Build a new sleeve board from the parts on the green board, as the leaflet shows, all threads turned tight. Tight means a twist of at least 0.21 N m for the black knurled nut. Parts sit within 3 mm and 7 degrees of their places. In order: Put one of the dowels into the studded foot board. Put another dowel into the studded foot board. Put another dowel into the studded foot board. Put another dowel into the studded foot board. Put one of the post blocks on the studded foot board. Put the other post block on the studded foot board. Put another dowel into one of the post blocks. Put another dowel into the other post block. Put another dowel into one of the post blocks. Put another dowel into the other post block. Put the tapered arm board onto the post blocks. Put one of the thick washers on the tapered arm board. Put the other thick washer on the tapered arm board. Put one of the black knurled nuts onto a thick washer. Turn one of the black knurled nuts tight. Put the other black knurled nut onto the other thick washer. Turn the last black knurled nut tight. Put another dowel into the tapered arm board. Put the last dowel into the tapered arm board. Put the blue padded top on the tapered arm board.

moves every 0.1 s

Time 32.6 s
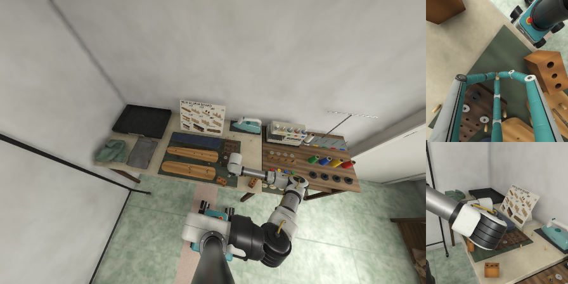C560 R537788345500600500400500499005t500492699i508505699m492505699e613697299

R499497500
R499487500m517490492
R498474500e506486504
R493458500e505480508
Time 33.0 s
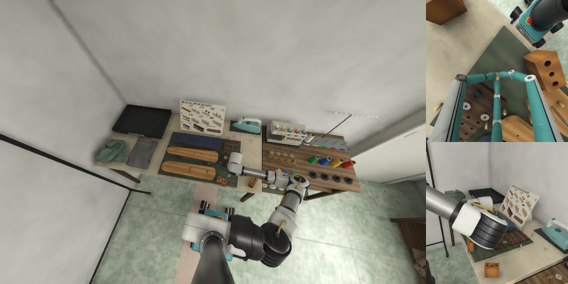C560 R537784345500600500400500499004t500492698i508504699m492505699e614695299

R485447499e502477513
R474443499500500501500e493478519
R464444500
R456447500
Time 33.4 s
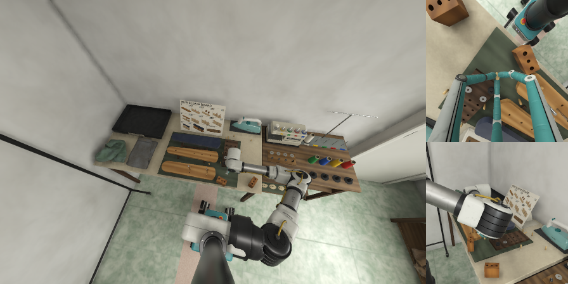C560 R530767345500600501400500499004t500492698i508504699m492505699e612688305

R451450501
R447455500
R445458500499500501500
R442461500
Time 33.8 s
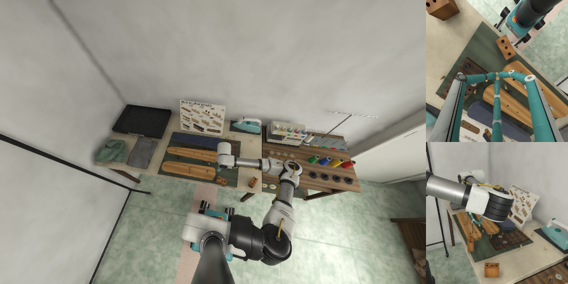C560 R513751345499600500400499499004t500492698i508504699m492505699e600683316

R440464500
R438468500500500501500i482491492
R437472500
R435476500
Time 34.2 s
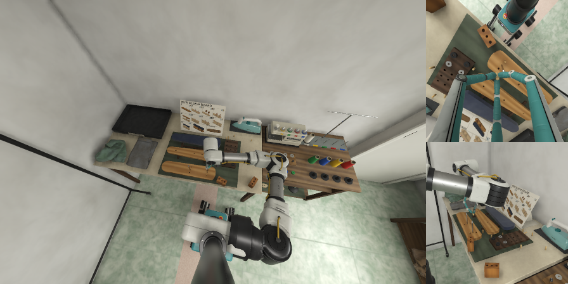C560 R493740345498600500400498499004t500492698i508505699m492505699e583679326

R433481500500500501500
R432489500500500502500
R432496501
R435510500
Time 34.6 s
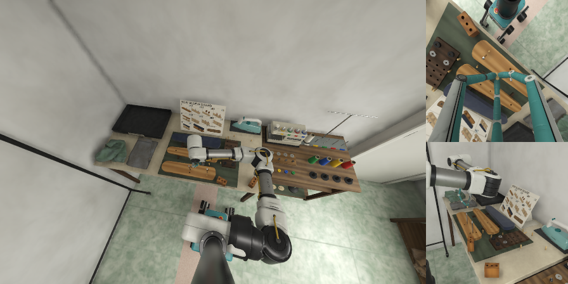C560 R471736346497600499400497499004t500492698i508505699m492505699e563677331

R439523500501500501500
R450539499
R462550500
R477560499
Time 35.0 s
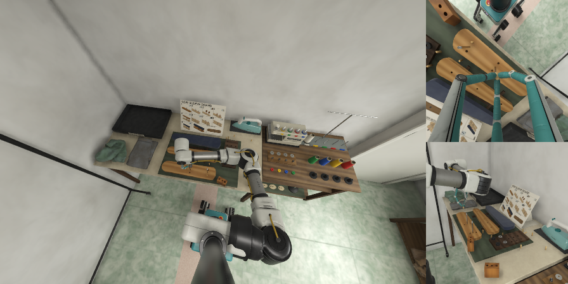C560 R454746346497600499400497499004t500492698i508505699m492505699e547681330

R488564499e492528489
R495565499501500502500e497528489
R499562499
R500552499
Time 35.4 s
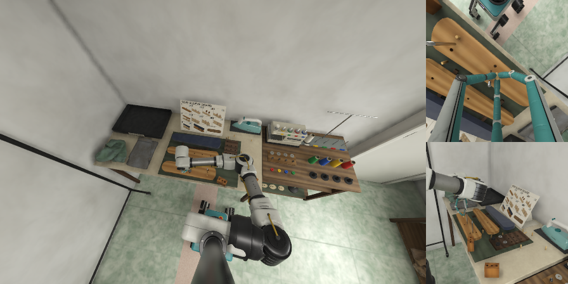C560 R451768346496600500400496499004t500492698i508505699m492505699e544691326

R500540499t500511496m518490492
R500523499
R500511498
hold
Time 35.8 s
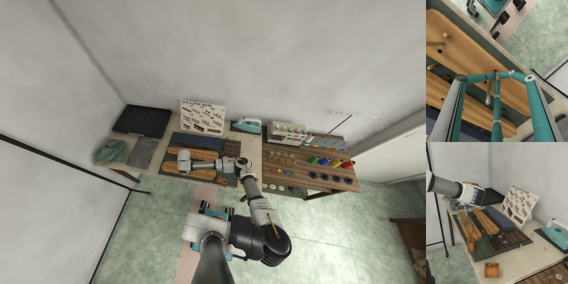C560 R451779346495600500400495499004t500492698i508505699m492505699e543696324

hold
hold
hold
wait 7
R502503500499500498500
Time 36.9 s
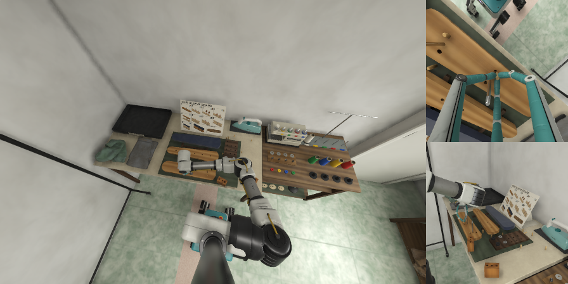C560 R451779346495600500400495499004t500492698i508505699m492505699e543696324

R503507501499500497500
R502510500
R501510500
R500509499
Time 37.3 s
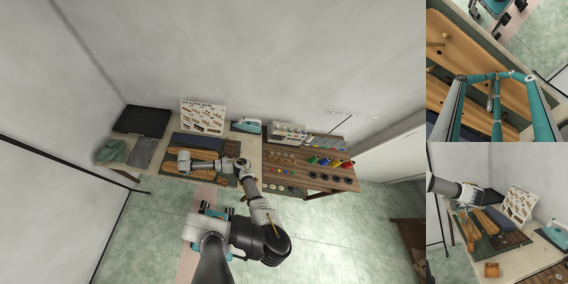C560 R452783346498600499400498499004t500492698i508505699m492505699e542697324

R500508499
hold
hold
R500500500t500510497i482490492
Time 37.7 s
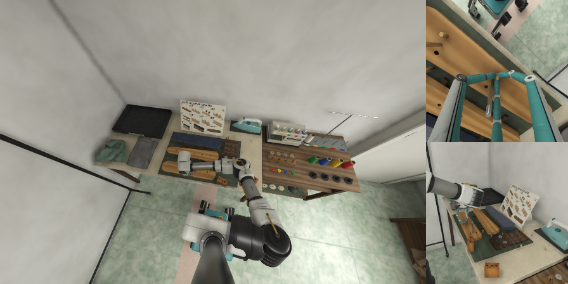C560 R452784346497600499400497499004t500492698i508505699m492505699e542698323

hold
hold
R500502499
R500504499
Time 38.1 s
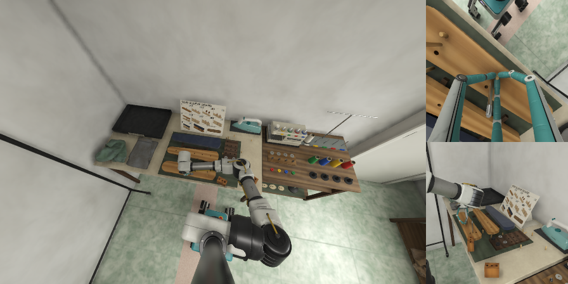C560 R452785346497600499400497499005t500492699i508504699m492505699e542698323

R500505499
R500505499
hold
R500502499
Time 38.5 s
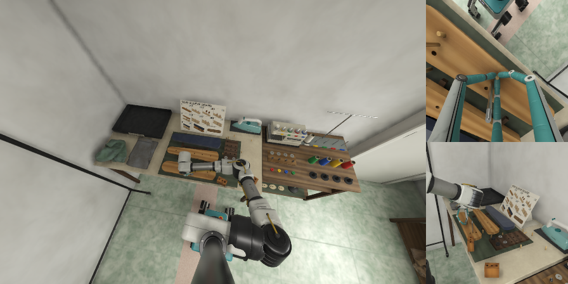C560 R452786346497600499400497499005t500492699i508504699m493505699e542699323

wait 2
R500499499t500505498i491495496m509495496
Rt500499500i500500501m500500501
Ri501500500m499500500
Rt500498500i501501500m499501500
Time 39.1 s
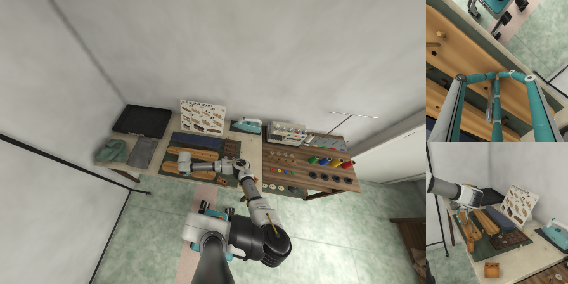C560 R452786346498600499400498499008t500491699i509505700m491506700e542699323

Rt500498500i501501499m499501499
R499497499t500497500i502501500m498501500
R499487499t500495500i504502500m496502500
R499473499
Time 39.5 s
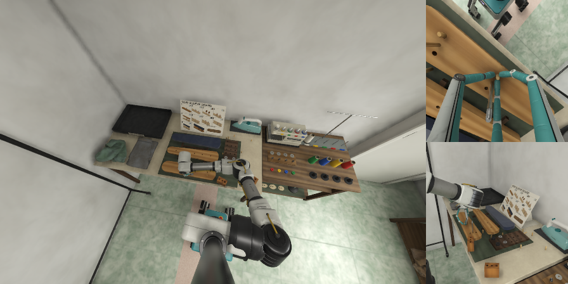C560 R452785346498600499400498499013t500487699i511506699m489507699e542698323

R500455500
R500442500m499500500e505472514
R500434499499499499500
R502431500499498499500
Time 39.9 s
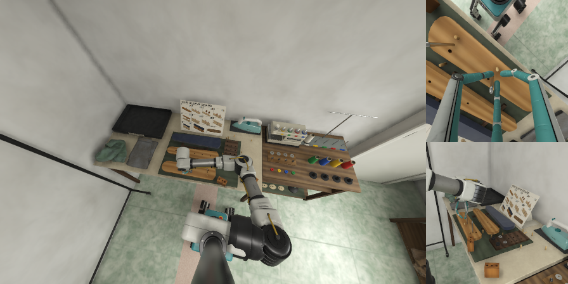C560 R452769346497600499400497499018t500485699i514508699m487508699e544690327

R513437506500495499500
R526448512500492499500
R542474519500490499500
R551499524500490499500
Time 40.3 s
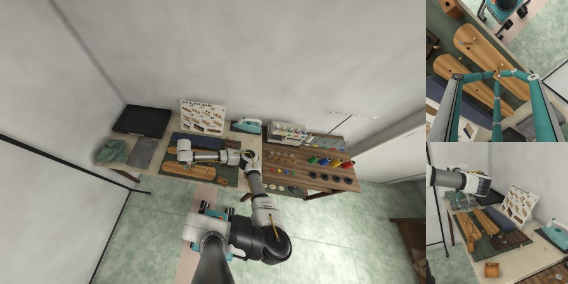C560 R460751350498600499400498491018t500485699i514508699m487508699e551682330

R554522525500490499500
R553534525501490499500
R549543522501490499500
R546548521501490499500
